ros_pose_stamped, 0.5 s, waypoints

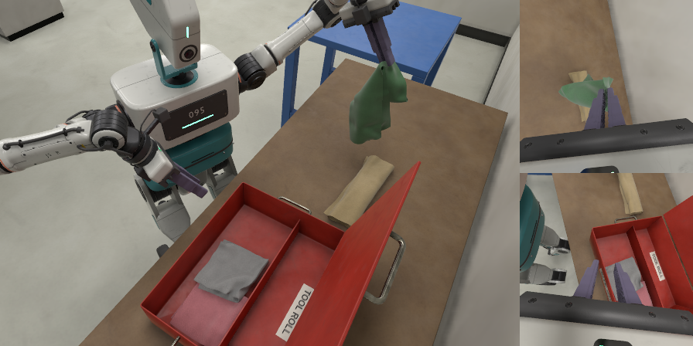R 352 -114 228, 18 50 -85, 98 -4 18, 33. L 394 443 397, 50 25 -83, 81 21 55, 7. Base. Camera 870 -297 904, -53 38 -76, 57 82 1
right_pose: {position: {x: 0.3520, y: -0.1140, z: 0.2282}, orientation: {x: -0.678, y: -0.682, z: -0.250, w: 0.117}}
right_gripper: {position: 0.0332}
left_pose: {position: {x: 0.3936, y: 0.4426, z: 0.3974}, orientation: {x: 0.570, y: 0.767, z: 0.261, w: 0.133}}
left_gripper: {position: 0.0068}
base: {forward: 0.0000, left: 0.0000, turn_left: 0.000}

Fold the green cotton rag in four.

right_pose: {position: {x: 0.3534, y: -0.1094, z: 0.2282}, orientation: {x: -0.675, y: -0.684, z: -0.249, w: 0.119}}
left_pose: {position: {x: 0.3993, y: 0.4383, z: 0.3973}, orientation: {x: 0.572, y: 0.765, z: 0.260, w: 0.138}}
left_gripper: {position: 0.0046}
base: {forward: 0.0000, left: 0.0000, turn_left: 0.021}
